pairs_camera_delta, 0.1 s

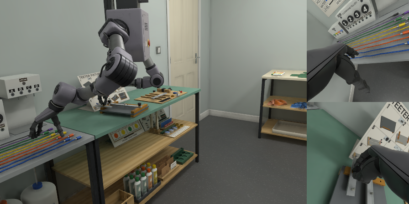R -368 8 1846, 4 97 24, -78 -12 62, 17, tips 14 30 124, 22 62 125, 5 63 125, -12 41 57, -27 38 53. L -464 145 1115, 4 97 26, 99 -1 -11, 96, tips 15 12 123, 26 -105 124, 5 -106 125, -16 -106 122, -40 -102 103. Base. Camera 541, -4 -97 -26

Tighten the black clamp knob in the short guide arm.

R: position x=-2 y=+0 z=+1 rotation rx=+1.9 ry=+27.5 rz=+7.0 grip=-15 thumb thumb_x=+3 thumb_y=+22 thumb_z=-8 index index_x=-1 index_y=-11 index_z=-4 middle middle_x=+0 middle_y=-11 middle_z=-5 ring ring_x=+0 ring_y=+0 ring_z=-1 little little_x=+0 little_y=+0 little_z=-1 | L: position x=-1 y=+0 z=+1 rotation rx=+0.1 ry=+0.0 rz=+0.0 | base forward=+0 left=+0 turn_left=+0.0
